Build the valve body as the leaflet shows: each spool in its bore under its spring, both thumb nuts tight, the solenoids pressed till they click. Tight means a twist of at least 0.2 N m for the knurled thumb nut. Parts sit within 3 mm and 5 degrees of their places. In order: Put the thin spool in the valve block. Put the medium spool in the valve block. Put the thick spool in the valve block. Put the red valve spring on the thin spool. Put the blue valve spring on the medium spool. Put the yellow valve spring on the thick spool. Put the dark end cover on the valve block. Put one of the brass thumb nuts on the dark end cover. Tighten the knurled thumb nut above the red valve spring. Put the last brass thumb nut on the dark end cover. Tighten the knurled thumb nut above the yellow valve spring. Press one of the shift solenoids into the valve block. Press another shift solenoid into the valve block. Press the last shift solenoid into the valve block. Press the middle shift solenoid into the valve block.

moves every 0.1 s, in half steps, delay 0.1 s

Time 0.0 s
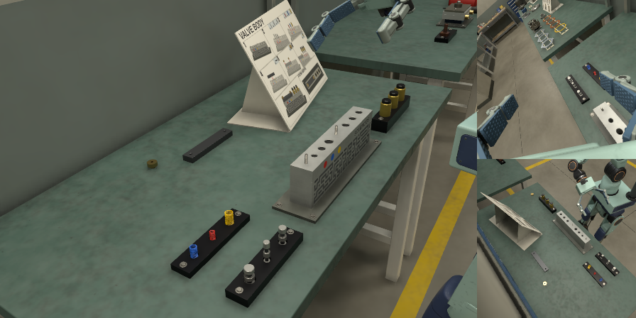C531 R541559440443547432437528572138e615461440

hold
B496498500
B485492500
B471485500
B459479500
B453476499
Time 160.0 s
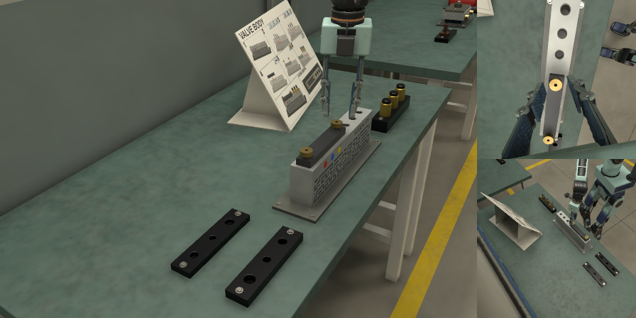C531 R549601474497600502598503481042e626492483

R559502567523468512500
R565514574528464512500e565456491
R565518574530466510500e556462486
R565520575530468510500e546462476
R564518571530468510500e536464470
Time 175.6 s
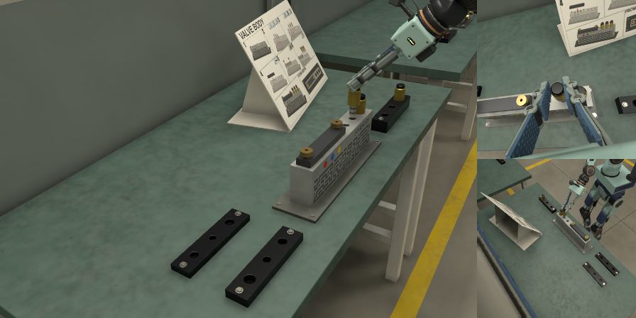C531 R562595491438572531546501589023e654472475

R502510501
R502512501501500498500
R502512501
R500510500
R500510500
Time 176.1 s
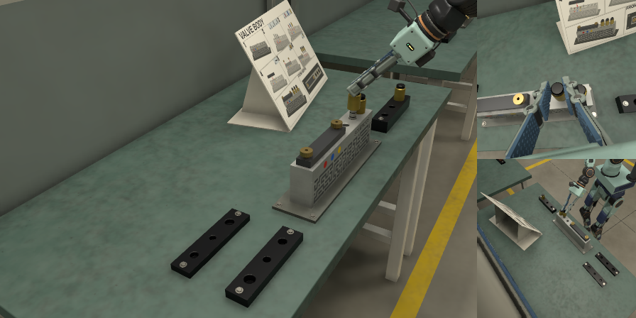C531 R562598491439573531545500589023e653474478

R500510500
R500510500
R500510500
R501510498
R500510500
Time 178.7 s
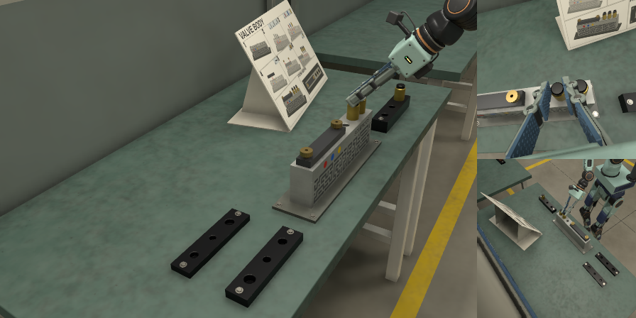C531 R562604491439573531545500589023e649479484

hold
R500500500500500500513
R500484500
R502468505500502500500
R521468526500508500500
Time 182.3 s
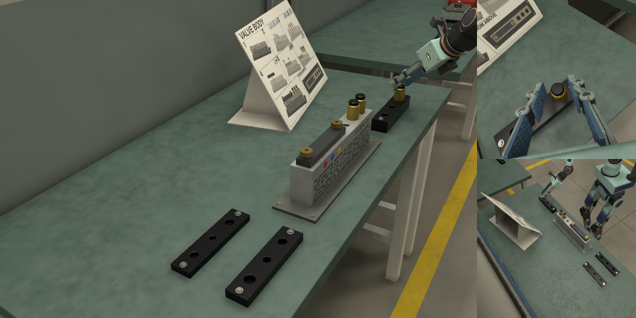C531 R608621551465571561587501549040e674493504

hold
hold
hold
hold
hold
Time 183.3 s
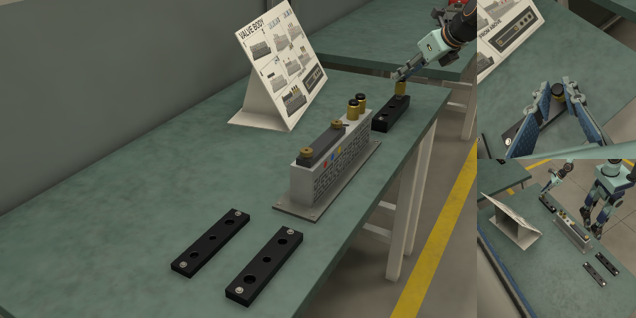C531 R608613550465571561587500549023e674487498

R451452439500482500500
R441456425500480500500
R440456422500478500500
R440458422500478500500
R440456422499478502500
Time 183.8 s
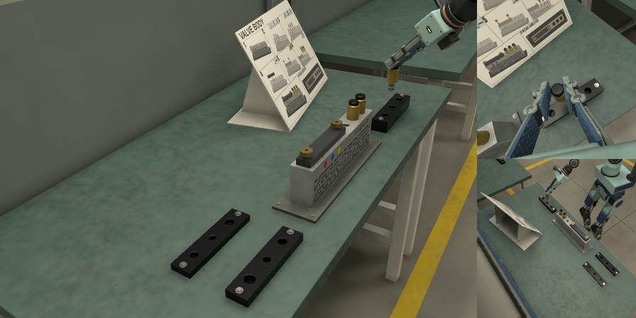C531 R595600534457572555578500562023e670475483

R438456421497478501500
R440456422498478499500
R438456421500478500500
R438458421500478500500
R440466422500478500500
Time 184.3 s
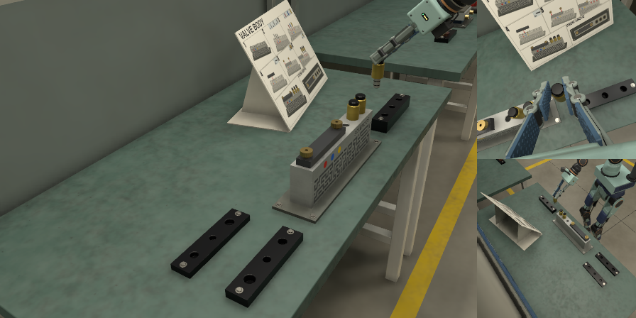C531 R579588513447572544564500577023e665466467

R439476420499476502500
R437488419501476503500
R438502421501478503500
R446526430501480503500
R461548448499484502500
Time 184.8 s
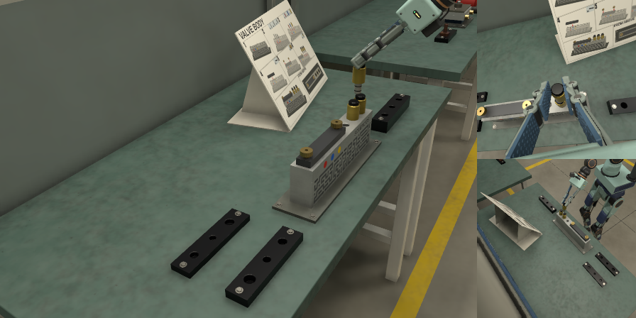C531 R562583490438572532546500589023e660465461

R478558471499490502500
R492556487e462542561
R498534495
hold
hold
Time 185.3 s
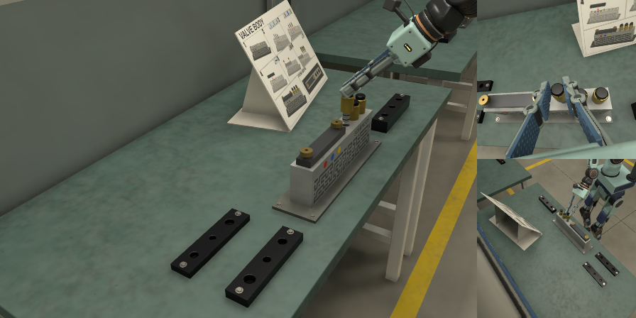C531 R556595482435571527539500592023e650474476

R502498501
R502500501
R502504501
R502510501
R502512501
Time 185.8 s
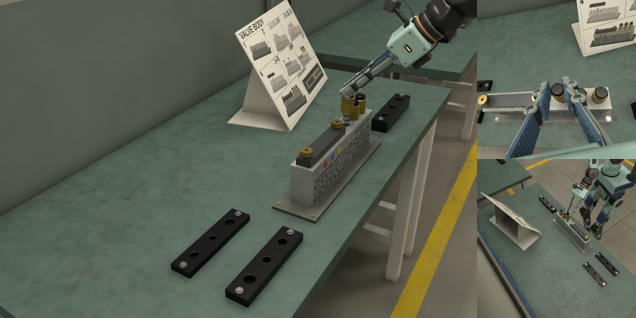C531 R556596483435571527539500592023e650474476

R502510501
R502510501500498500500
R500510500
R502512501
R502512501
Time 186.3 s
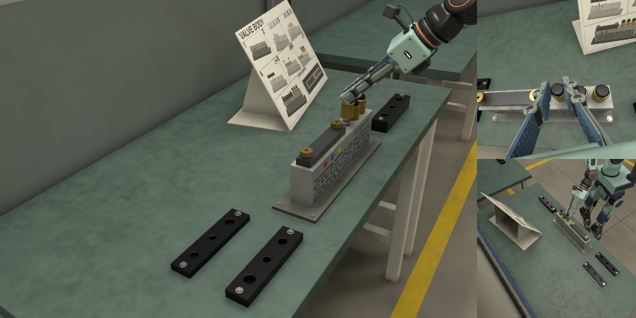C531 R556599483434571526538501592023e649477480

R502512501
R502512501
R502510501
R502510501
R502510501
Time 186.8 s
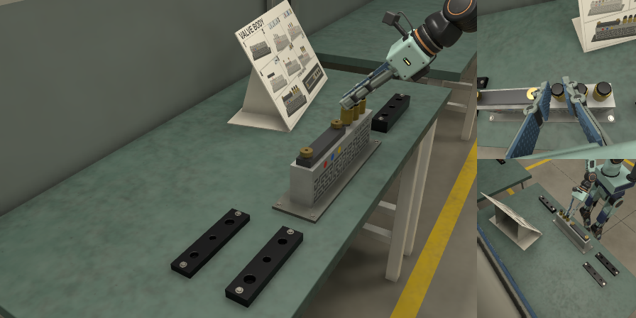C531 R556602483434570527538501592023e647480483

R501512503
R501512503
R502512501
R502516501
R502522501
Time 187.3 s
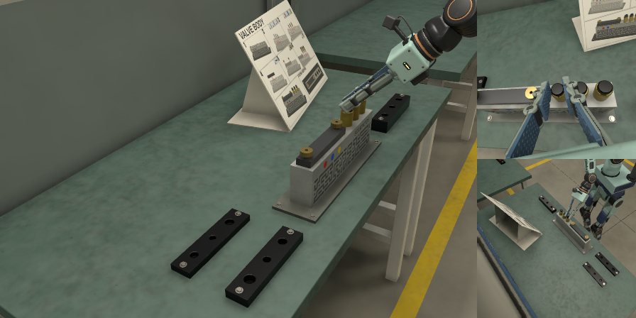C531 R556604483434570527538501592023e646482486

R501526503
R504530501
R499502502499500497500
hold
hold
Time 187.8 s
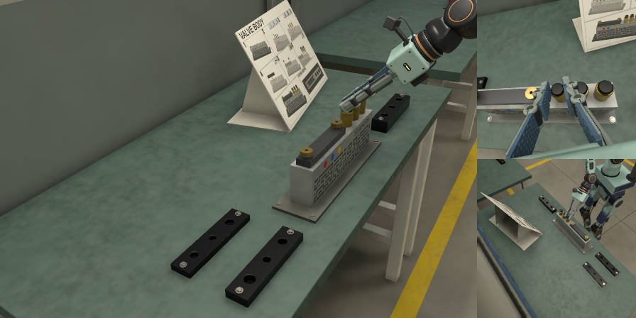C531 R556604483433569527538501592023e646483487

hold
hold
hold
R503498503499502497500
R503494503
hold
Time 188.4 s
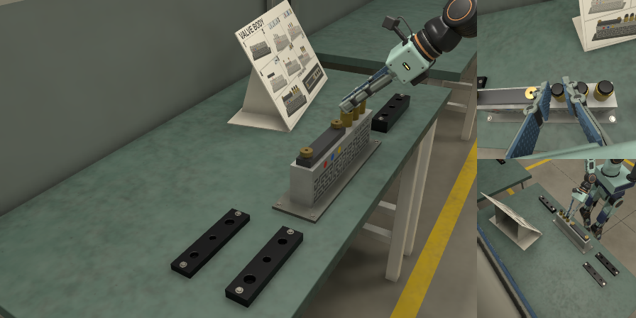C531 R556604483434570527538501592023e646482486

R504494501
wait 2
R504496501502500501510
R504498501502500501506
hold
R499496502
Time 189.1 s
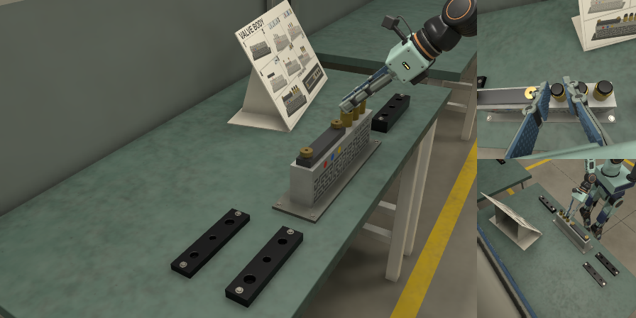C531 R556604483434570527538501592029e646482485

R499482502
R500460500500500500531
R501434498
R499412497500502500500
R498408499
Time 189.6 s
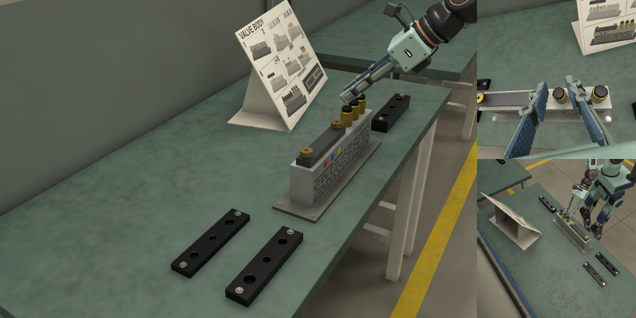C531 R556596483434570527538500592039e651474477

R499418497
R497440501
R500462500
R498482499
R499494502
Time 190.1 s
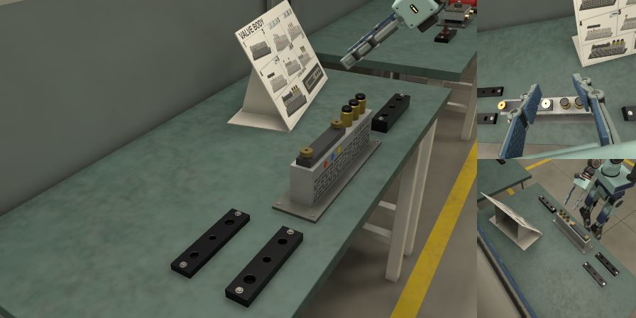C531 R556578483435571528539500592060e660463454

hold
hold
hold
hold
hold
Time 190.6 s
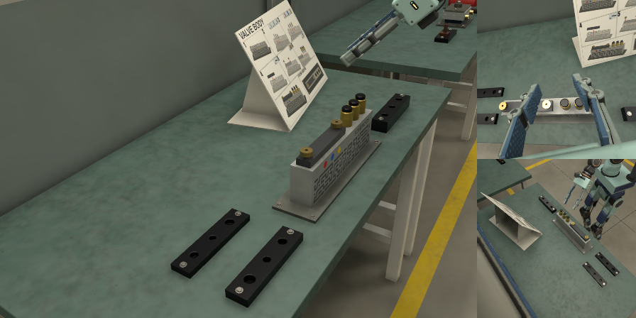C531 R556576483435571528539500592060e661462453

hold
hold
hold
hold
hold
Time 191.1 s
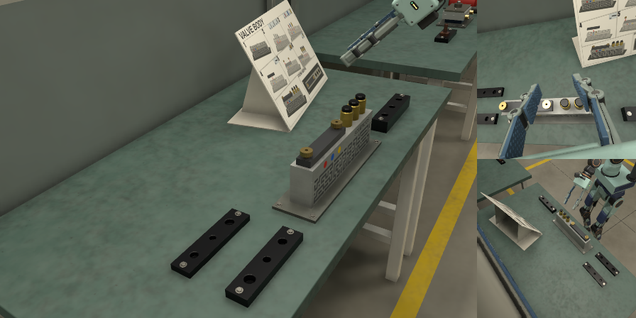C531 R556576483435571528539500592060e661462453

done
